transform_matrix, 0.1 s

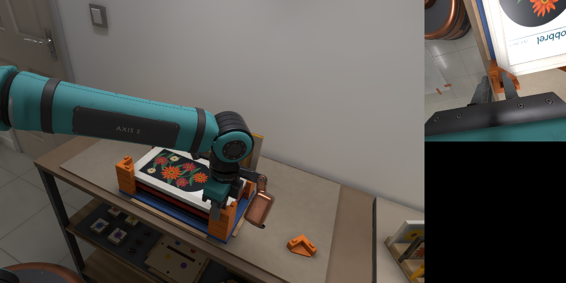R 422 -510 121, 0 0 -100, 100 -4 0, 29. Camera -10 -648 645, 76 31 -57, 42 -90 8
matrix: 0.042 0.999 -0.001 0.422 0.999 -0.042 0.003 -0.510 0.003 -0.001 -1.000 0.121; gripper: 0.029

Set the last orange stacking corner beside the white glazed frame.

matrix: 0.038 0.999 -0.002 0.422 0.999 -0.038 0.004 -0.511 0.004 -0.002 -1.000 0.136
